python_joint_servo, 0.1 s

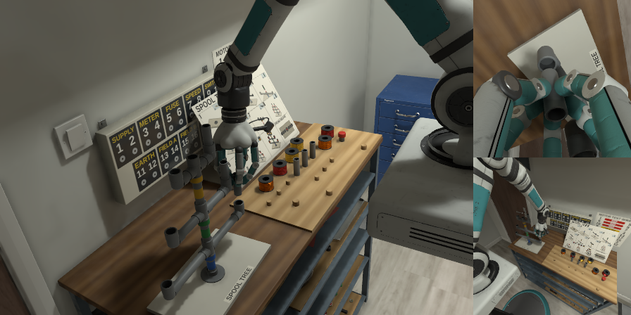R joints 1 32 112 18 40 -113, 539 45 196, -4 19 -98, -15 97 20, 15, tips 0 -15 146, 16 -5 146, 10 13 146, -8 12 146, -13 -4 146. Torso joints 861. Base. Camera 12 757 767, 51 -70 -50, -84 -54 -10
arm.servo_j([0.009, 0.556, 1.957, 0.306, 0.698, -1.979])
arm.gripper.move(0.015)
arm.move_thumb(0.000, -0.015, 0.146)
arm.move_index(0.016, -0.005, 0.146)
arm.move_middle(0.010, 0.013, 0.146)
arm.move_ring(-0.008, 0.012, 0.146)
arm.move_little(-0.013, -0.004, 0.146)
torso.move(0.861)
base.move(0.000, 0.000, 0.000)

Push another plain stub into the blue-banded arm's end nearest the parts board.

arm.servo_j([0.007, 0.588, 1.936, 0.296, 0.710, -2.047])
arm.gripper.move(0.000)
arm.move_thumb(0.000, -0.009, 0.142)
arm.move_index(0.005, -0.002, 0.140)
arm.move_middle(0.003, 0.005, 0.141)
arm.move_ring(-0.001, 0.004, 0.141)
arm.move_little(-0.004, 0.000, 0.140)
